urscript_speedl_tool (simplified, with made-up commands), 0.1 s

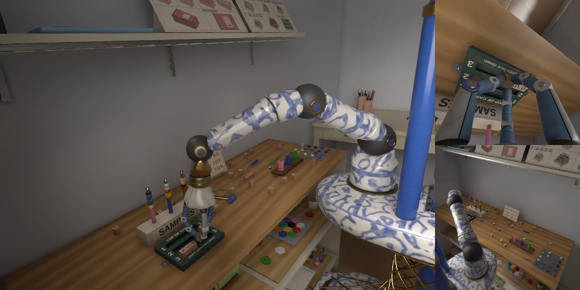R -92 480 644, -10 99 -9, -66 -13 -74, 15, tips 0 -14 145, 14 7 146, -15 8 146. Base. Camera 546, -3 32 95, 100 9 0

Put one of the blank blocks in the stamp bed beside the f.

speedl(in_tool([-0.013, -0.012, 0.019, -0.09, -0.02, 0.00]), a=5)
rq_move(254)
set_thumb([0.000, 0.000, 0.000])
set_index([0.000, 0.000, 0.000])
set_middle([0.000, 0.000, 0.000])
set_base([0.000, 0.000, 0.00])
